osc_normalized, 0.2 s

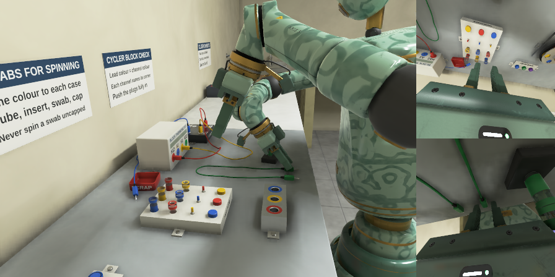R 302 68 25, -59 -5 -81, 8 -100 1, 25. L 418 374 221, 40 5 -92, -10 99 1, 25. Base. Camera 246 925 397, 32 -89 -32, -94 -32 -5

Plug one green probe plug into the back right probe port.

[-0.002, 0.002, -0.035, 0.000, 0.000, 0.000, 0.55, 0.000, 0.000, 0.000, 0.000, 0.000, 0.000, 0.55, 0.000, 0.000, 0.000]
